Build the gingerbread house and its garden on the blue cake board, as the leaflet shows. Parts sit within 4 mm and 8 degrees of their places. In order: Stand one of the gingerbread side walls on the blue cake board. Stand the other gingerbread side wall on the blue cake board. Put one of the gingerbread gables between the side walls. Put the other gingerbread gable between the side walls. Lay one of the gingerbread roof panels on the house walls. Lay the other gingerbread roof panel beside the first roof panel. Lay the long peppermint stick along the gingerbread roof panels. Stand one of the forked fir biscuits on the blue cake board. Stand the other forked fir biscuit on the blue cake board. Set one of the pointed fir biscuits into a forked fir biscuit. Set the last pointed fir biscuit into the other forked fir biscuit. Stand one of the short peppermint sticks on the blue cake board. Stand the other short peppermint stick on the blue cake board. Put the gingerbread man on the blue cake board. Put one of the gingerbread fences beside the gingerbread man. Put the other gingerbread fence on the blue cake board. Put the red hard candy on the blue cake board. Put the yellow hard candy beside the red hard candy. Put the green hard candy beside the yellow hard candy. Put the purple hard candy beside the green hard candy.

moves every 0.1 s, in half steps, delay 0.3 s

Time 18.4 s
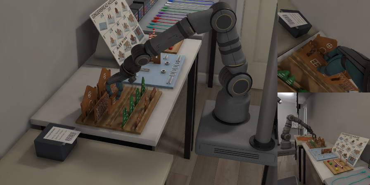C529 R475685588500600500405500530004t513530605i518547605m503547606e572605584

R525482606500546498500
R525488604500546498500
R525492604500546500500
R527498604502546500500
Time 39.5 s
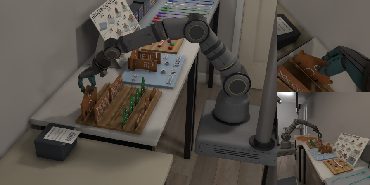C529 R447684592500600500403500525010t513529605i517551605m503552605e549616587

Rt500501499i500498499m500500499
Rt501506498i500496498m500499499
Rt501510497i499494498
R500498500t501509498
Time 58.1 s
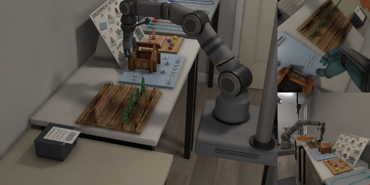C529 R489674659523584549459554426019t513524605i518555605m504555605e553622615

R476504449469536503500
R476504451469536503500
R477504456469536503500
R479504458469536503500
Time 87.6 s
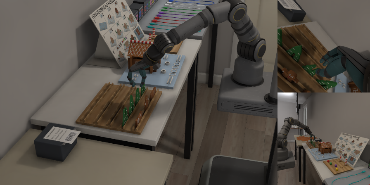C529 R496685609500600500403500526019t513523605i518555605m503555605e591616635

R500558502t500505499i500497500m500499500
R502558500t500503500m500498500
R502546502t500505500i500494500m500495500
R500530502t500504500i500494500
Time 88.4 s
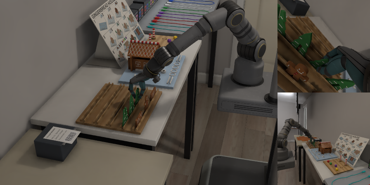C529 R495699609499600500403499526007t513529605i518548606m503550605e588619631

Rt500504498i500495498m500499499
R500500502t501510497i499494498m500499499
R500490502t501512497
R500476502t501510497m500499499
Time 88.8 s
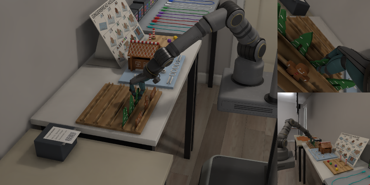C529 R495700609499600500403499526003t513529605i518545606m503545606e588620631

R499454504
R501434506
R499410516
R499394530
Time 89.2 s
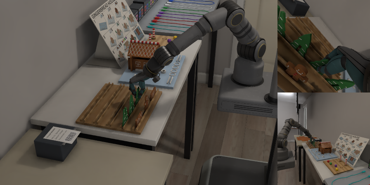C529 R495698609499600500403499526002t513530605i517544606m503545605e588619631

R495388556
R495394580
R493410602
R493428616500498498500
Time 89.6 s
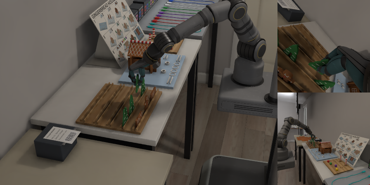C529 R495682612499600500403499526002t512530605i517544606m503546605e591615636

R491448626
R490462632500498500500
R492474636
R493482639500498500500
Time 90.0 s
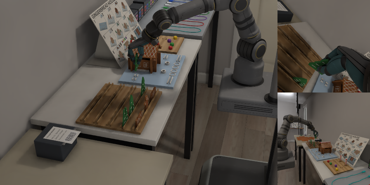C529 R494667630499600500403499525002t512530605i517544606m503546605e595610645

R495486639
R499488638
R507488639
R516488638
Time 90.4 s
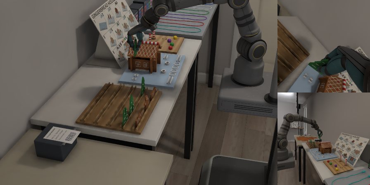C529 R493662653499600500403499524002t512530605i517544606m503546605e597608653

R524488638500498500500
R528490634
R533496633
R533504631
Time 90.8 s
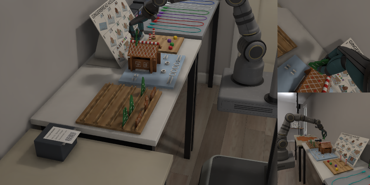C529 R494661677500600500403500524002t512530605i517544606m503546605e597607659

R533516619500498500500
R529526604
R524536585
R518544572
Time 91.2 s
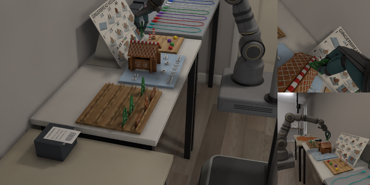C529 R500660700500600500403500523002t512530605i517544606m503546605e598607665

R515550559
R512558551
R511562542
R511570534
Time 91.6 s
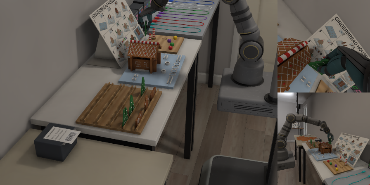C529 R504666715500600500402500522002t512530605i517544606m503546605e596608670

R508572526502498500500e479514515
R505576519
R502574514
R503572509500500500500
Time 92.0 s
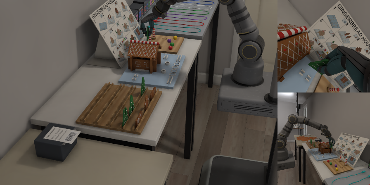C529 R506678723500600500402500522002t512530605i517544606m503546605e593610674

R501558504
R502544502
Rt503510497i500497499
R500510502
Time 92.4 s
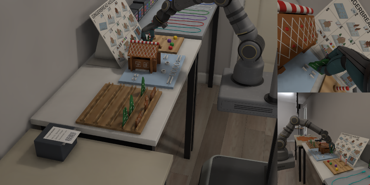C529 R507691725500600500402500521002t512530605i517544606m503546605e590613676

hold
R500500500
hold
hold
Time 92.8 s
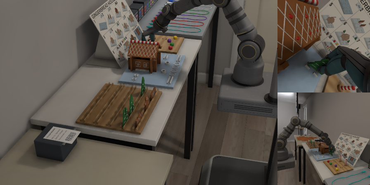C529 R507695725500600500402499521002t513530605i518544606m503546605e588614678

hold
R500500498
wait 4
R498500500498504500500
R498500500496508501500
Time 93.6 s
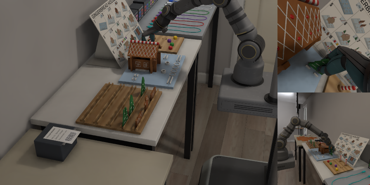C529 R507695725500600500402499521002t513530605i518544606m503546605e589614678

R498502500494512501500
R498504502494516501500
R498510502
R500516502498508500500
R500520500
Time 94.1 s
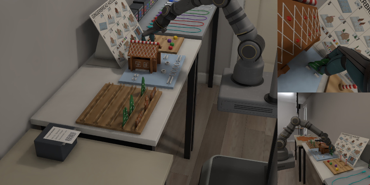C529 R507695724499600498403500526002t513530605i518544606m503546605e588614678

R500520500
hold
hold
hold
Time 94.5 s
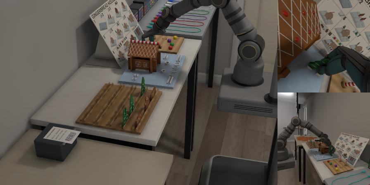C529 R507698724499600496405500531002t513530605i518544606m503546605e587615678

Rt501507498i500497499
Rt500502500i500499500m500499500
Rt500499500i500501500m500501500
Rt500499500m500502500
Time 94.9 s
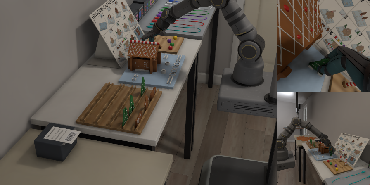C529 R507699725499600497405500531002t513530605i518544606m503546605e587615678

Rt500499500i500502501m500503500
Rt501498500i500505501m500503500
Rt501495499i500511501m500505500
Rt500497499i500511500m500503500
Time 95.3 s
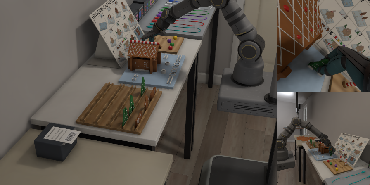C529 R507699725499600497405500531005t512528605i518544606m503547605e587615678

Rt500500499i500505499
Ri500500499
Rt500499500i500500499m500503500
R500490500t500498500i500501499
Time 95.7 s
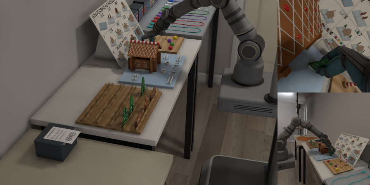C529 R507699725499600497405500531016t513525604i518554607m503552605e587615678

R500476500
R500454502
R502438502
R500424500
R501414496
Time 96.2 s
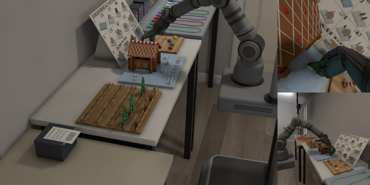C529 R507698724499600497405500531018t513524604i518554605m503554605e587615678

R496404477498500500500
R493398454
R489406421496500501500
R485424396
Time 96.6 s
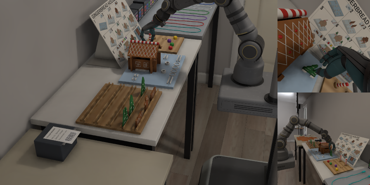C529 R507686724499600497405500531018t513524604i518555605m503555605e590612675

R482448379496498501500
R481466371496498501500
R481482367
R482490365496498501500
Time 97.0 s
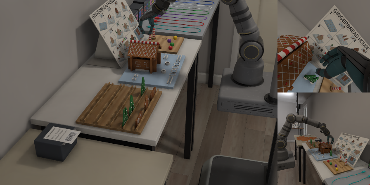C529 R505669713498600495405500531018t513524604i518555605m503555605e596608668

R480498365496498501500
R480504365494498501500
R480508367
R480512367494500501500
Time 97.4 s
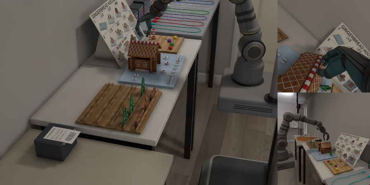C529 R502665690497600493405500530018t513524604i518555605m503555605e602606663

R480514367
R480518367494498501500
R481518367
R481520367496498501500
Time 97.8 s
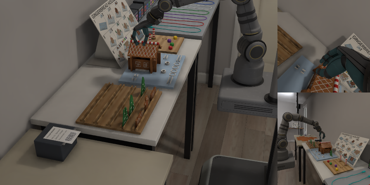C529 R498666666497599490404500529018t513524604i518555605m503555605e602605658

R481520367496498501500e474518451
R481522367493498503500
R481522367
R481522369495500503500
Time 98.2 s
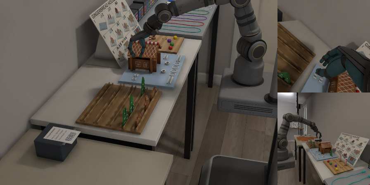C529 R495669642497599488404500528018t513524604i518555605m503555605e598607653

R481520373496500501500
R481520381496498501500
R485518394496498501500
R487518407496498501500
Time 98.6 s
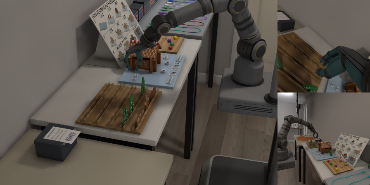C529 R491673618496599485404500527018t513524604i518555605m503555605e593612643

R488516413
R487516417496500501500
R488518415
R487518417496498501500
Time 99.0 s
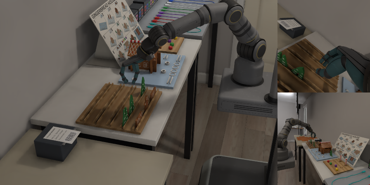C529 R488677598495598483404500527018t513524604i518555605m503555605e587619634

R487522419496498501500
R488522425
R493524446498500502500
R495522469
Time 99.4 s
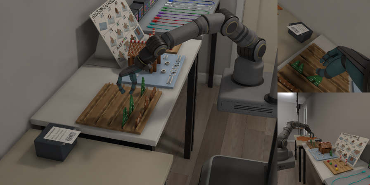C529 R486680583495598482404500527018t513524604i518555605m503555605e582628627

R498516489
hold
hold
hold
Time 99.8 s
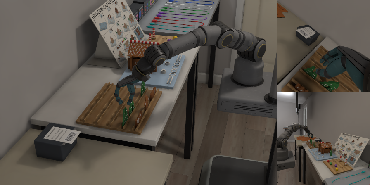C529 R484684572495598480403500526018t513524604i518555605m503555605e578637622

hold
hold
R501498504
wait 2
R499498504
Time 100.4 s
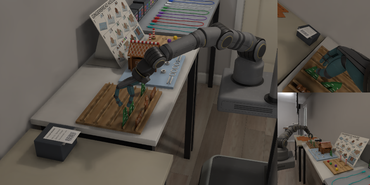C529 R484685572494598480403500526018t513524604i518555605m503555605e578638621

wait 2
R500506502
R500518500
R502536500
R502550502t500502500i500498500m501498500
R502558502t500503500m501499500
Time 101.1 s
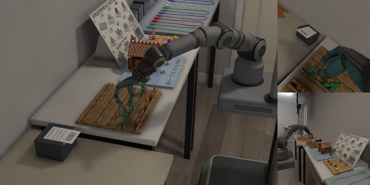C529 R484685572494598480403500526018t513524604i518555605m503555605e578638622

R500556502t500502500i500499500m500498500
R500546500t500504500i500496500m500495500
R500532502t500504500i500496500
R500516502t500504500i500496500m500495500
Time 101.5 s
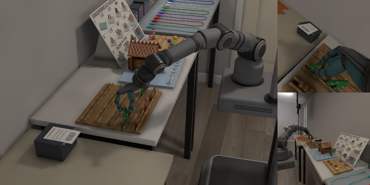C529 R484693572494598480403500526016t513525604i518553605m504553605e578639621

Rt500504500i500495500m500495500
Rt500504500m500495500
Rt500504500i500495500m500495500
Rt500501500m500499500
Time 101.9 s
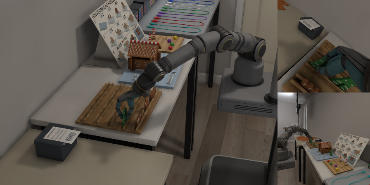C529 R484700572494598480403500526007t513529604i518550605m504549605e578641620

R502498502t500505499i500497499m500498499
R502490502t500508497i500497498m500498498
R502478502
R499460504t500509497i499495498m500496498
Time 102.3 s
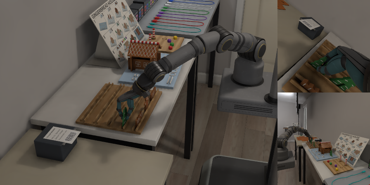C529 R484700572494598480403500526003t513530605i518546606m503545606e578641620

R496444510
R489432533500498500500
R482430562
R472444595
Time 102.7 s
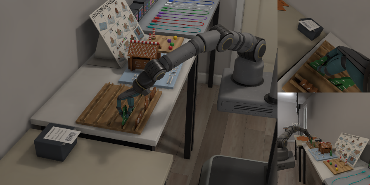C529 R484697572494598480403500526002t513531604i518546605m503546605e578640620

R465462612
R462482621500498500500
R461494625
R463504628
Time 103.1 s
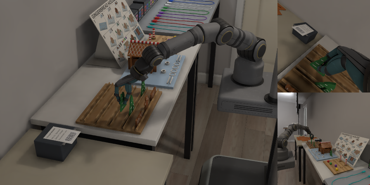C529 R482686581494598480403500525002t513531604i517546605m503545605e578633625

R467508626
R475510628
R489510628500498500500
R509510629
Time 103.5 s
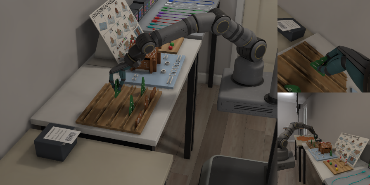C529 R475684602495598480403500524002t513531604i517546605m503545605e576628635

R526510626500498500500
R543512623500498500500
R553512618
R557514607
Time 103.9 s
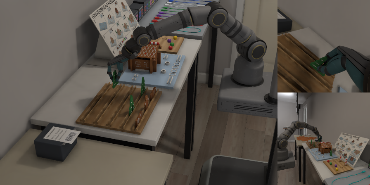C529 R472686624495598480403500524002t513531604i517546605m503545605e576623646

R555512596500498500500
R547514583
R540514574
R536518565
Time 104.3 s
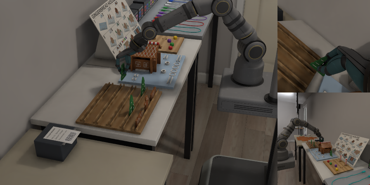C529 R481688645495598480403499523002t513531604i517546605m503545605e583615656

R531522558
R521524542
R510524524
R505516509
